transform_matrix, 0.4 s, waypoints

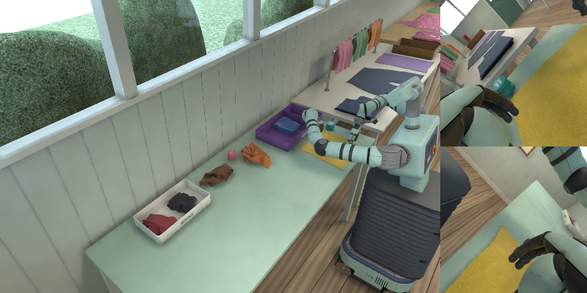R 360 -70 87, 1 5 -100, 7 100 5, 50, tips 13 8 104, 18 70 105, 3 71 105. L 572 -35 87, -1 -5 -100, 7 100 -5, 50, tips 12 -8 104, 18 -70 105, 3 -71 105. Base. Camera -105 1631 1267, 54 -59 -59, -76 -65 -5
right matrix: -0.998 0.066 0.008 0.360 0.066 0.996 0.051 -0.070 -0.004 0.051 -0.999 0.087; gripper: 0.050; thumb: 0.013 0.008 0.104; index: 0.018 0.070 0.105; middle: 0.003 0.071 0.105
left matrix: -0.998 0.070 -0.011 0.572 0.070 0.996 -0.051 -0.035 0.007 -0.052 -0.999 0.087; gripper: 0.050; thumb: 0.012 -0.008 0.104; index: 0.018 -0.070 0.105; middle: 0.003 -0.071 0.105
base: 0.000 0.000 0.000

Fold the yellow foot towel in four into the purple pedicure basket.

right matrix: -0.995 0.102 0.009 0.362 0.102 0.993 0.052 -0.039 -0.003 0.053 -0.999 0.019; index: 0.018 0.071 0.105; middle: 0.004 0.070 0.105
left matrix: -0.995 0.104 -0.009 0.583 0.104 0.993 -0.055 -0.061 0.003 -0.055 -0.998 0.020; middle: 0.003 -0.070 0.105
